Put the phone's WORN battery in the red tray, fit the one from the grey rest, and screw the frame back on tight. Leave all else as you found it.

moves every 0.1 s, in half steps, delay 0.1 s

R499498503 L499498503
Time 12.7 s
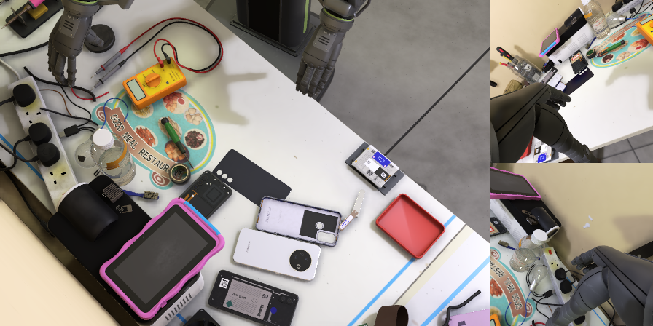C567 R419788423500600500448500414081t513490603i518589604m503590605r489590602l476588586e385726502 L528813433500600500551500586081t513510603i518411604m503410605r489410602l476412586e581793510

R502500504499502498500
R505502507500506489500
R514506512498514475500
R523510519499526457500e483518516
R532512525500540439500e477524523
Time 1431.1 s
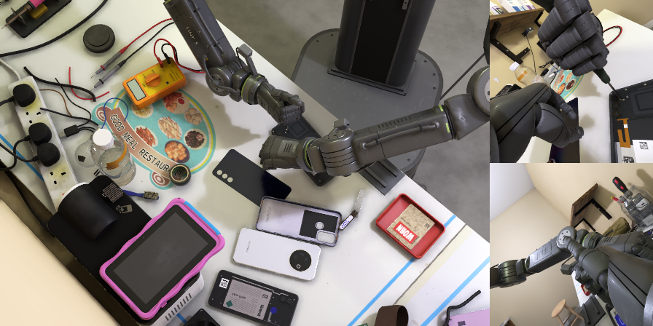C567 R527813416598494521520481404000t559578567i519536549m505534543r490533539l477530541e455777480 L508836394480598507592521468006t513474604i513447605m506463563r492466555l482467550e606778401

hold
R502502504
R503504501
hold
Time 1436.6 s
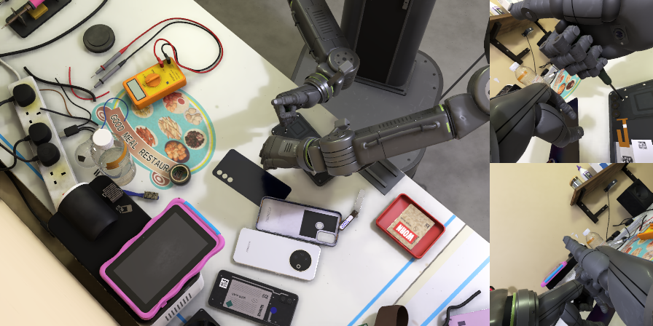C567 R513815398480497402404482521000t559578567i519536549m505534544r490533539l477530541e520819505 L508836394480598507592521468006t513474604i513447605m506463563r492466555l482467550e606778401

R488502503497536499500e539498460
R492498501497524499500e517498469
R496494502
R498490501
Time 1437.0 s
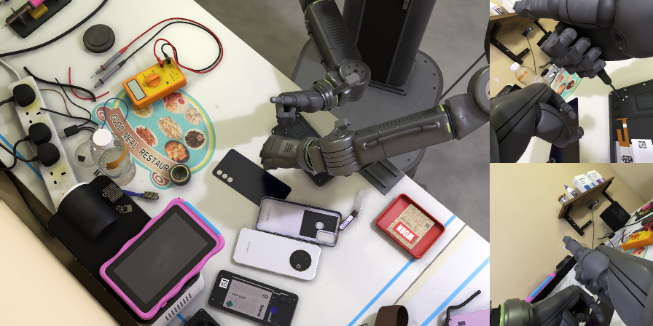C567 R511814399464496407408483536000t559578567i519536549m505534544r490533539l477530541e525818501 L508836394480598507592521468006t513474604i513447605m506463563r492466555l482467550e606778401

R501488502
R501490502
hold
hold
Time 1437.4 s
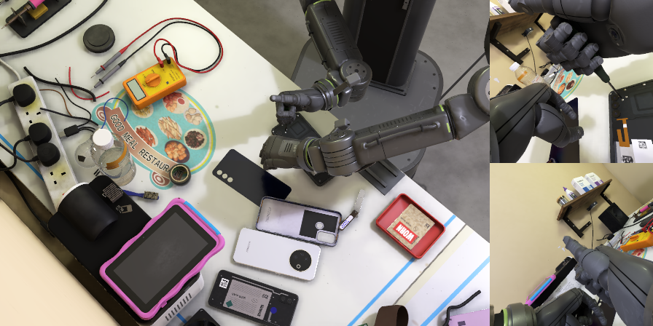C567 R511813399464496407408483537000t559578567i519536549m505534543r490533539l477530541e525818500 L508836394480598507592521468006t513474604i513447605m506463563r492466555l482467550e606778401

hold
R513498501500458500500e460502545
R529496501500416500500e411498583
R541496509500384500500
R545496518498372501500
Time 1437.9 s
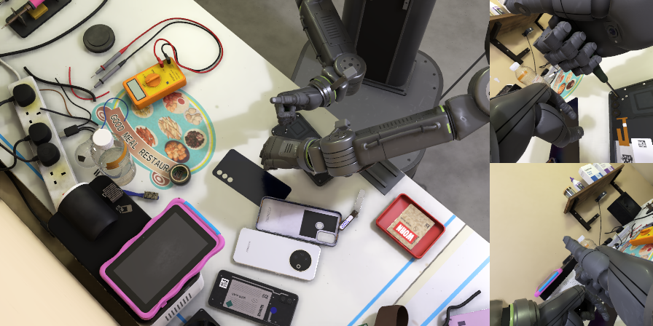C567 R514813398491496400402483510000t559578567i519536549m505534543r490533539l477530541e513818510 L508836394480598507592521468006t513474604i513447605m506463563r492466555l482467550e606778401

R543496525498368501500
R542498532498368501500
R533500538501368502500
R524504542503370503500
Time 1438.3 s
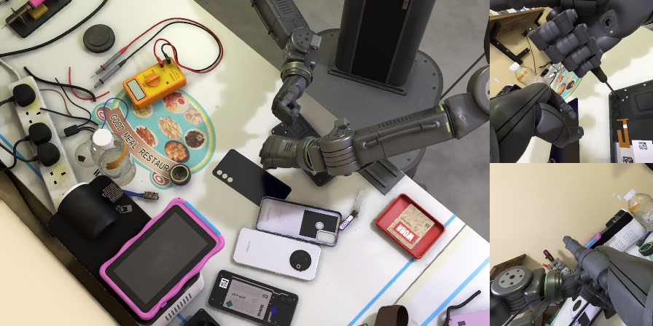C567 R525811402562493422422482439000t559578567i519536549m505534543r490533539l477530541e478806513 L508836394480598507592521468006t513474604i513447605m506463563r492466555l482467550e606778401

R508508544504372505500
R496508547504374505500
R488508548504372505500
R484508550505374507500
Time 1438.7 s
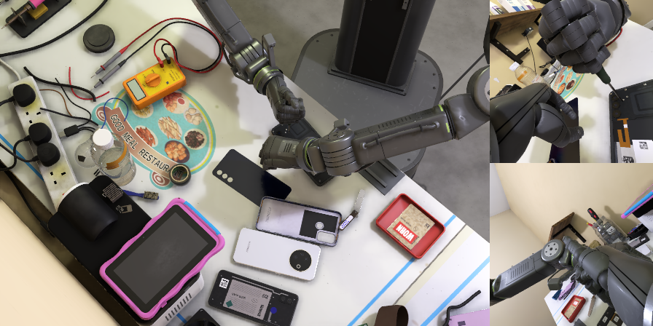C567 R528812411598493484483481403000t559578567i519536549m505534543r490533539l477530541e455782491 L508836394480598507592521468006t513474604i513447605m506463563r492466555l482467550e606778401

R486508538505404507500
R492508523503444507500
R498506510
hold
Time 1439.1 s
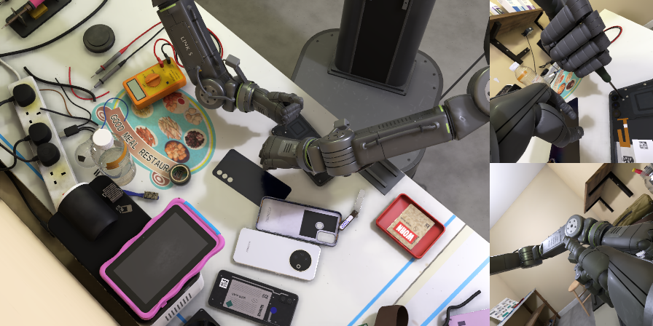C567 R526813418594495533532483407000t559578567i519536549m505534543r490533539l477530541e455776478 L508836394480598507592521468006t513474604i513447605m506463563r492466555l482467550e606778401

R503502501
R503504501
R503502501500500500500
hold
